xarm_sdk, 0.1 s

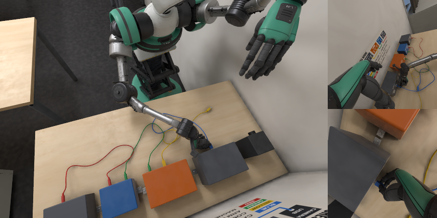R 723 -59 795, 39 87 -31, 5 -36 -93, 1, tips 21 55 118, 22 73 127, 4 68 126, -9 33 68, -19 34 62. L 594 -11 1220, 4 -7 -100, -61 78 -8, 96, tips 15 12 123, 21 -106 124, 4 -106 125, -13 -107 122, -28 -104 102. Base. Camera 741 -381 1516, -36 26 -90, 49 87 6
right.set_servo_cartesian([722.8, -59.0, 795.3, -108.7, -10.7, -20.7])
right.set_gripper_position(5)
right.move_thumb(21.0, 54.7, 117.7)
right.move_index(21.7, 72.5, 127.0)
right.move_middle(3.7, 68.1, 125.9)
right.move_ring(-9.2, 33.1, 67.8)
right.move_little(-19.4, 33.9, 61.8)
left.set_servo_cartesian([593.8, -10.7, 1220.1, -175.3, -0.5, -142.0])
left.set_gripper_position(850)
left.move_thumb(15.1, 12.0, 123.1)
left.move_index(21.1, -105.7, 124.2)
left.move_middle(4.0, -106.2, 125.3)
left.move_ring(-12.5, -106.9, 121.5)
left.move_little(-28.1, -104.4, 102.2)
base.move(0.0, 0.0, 0.0)

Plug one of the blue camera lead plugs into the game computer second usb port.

right.set_servo_cartesian([727.8, -60.0, 795.0, -111.9, -10.0, -20.4])
right.set_gripper_position(0)
right.move_thumb(23.1, 67.1, 110.1)
right.move_index(21.3, 58.1, 123.9)
right.move_middle(4.1, 62.9, 124.3)
right.move_ring(-9.6, 32.6, 67.5)
right.move_little(-18.3, 34.2, 62.2)
left.set_servo_cartesian([594.8, -11.1, 1219.6, -175.4, -0.6, -142.0])
